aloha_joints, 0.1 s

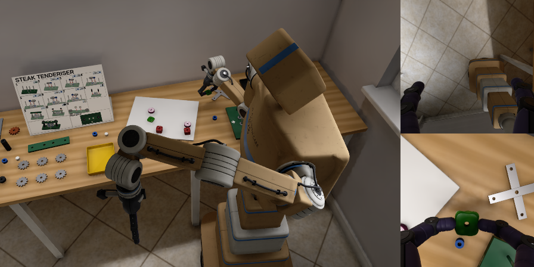R joints -3 6 53 116 19 -106 81, 190 -582 105, 12 -19 -97, -87 -48 -1, 28, tips 0 -23 130, 0 22 130. L joints 130 1 -147 48 -84 64 -151, 482 256 438, 0 0 -100, 0 -100 0, 126, tips 0 75 146, 0 -74 147. Torso joints 608. Base. Camera 347 701 1336, -6 -63 -77, -100 8 1
[2.268, 0.018, -2.558, 0.841, -1.460, 1.120, -2.633, 1.00, 0.000, 0.075, 0.146, 0.000, -0.074, 0.147, -0.057, 0.102, 0.925, 2.020, 0.333, -1.851, 1.414, 0.22, 0.000, -0.023, 0.130, 0.000, 0.022, 0.130, 0.608, 0.000, 0.000, 0.000]

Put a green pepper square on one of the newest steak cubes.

[2.268, 0.018, -2.559, 0.840, -1.460, 1.120, -2.633, 1.00, 0.000, 0.075, 0.146, 0.000, -0.074, 0.147, -0.056, 0.131, 1.075, 1.982, 0.363, -1.859, 1.323, 0.11, 0.000, -0.018, 0.128, 0.000, 0.013, 0.126, 0.608, 0.000, 0.000, 0.000]
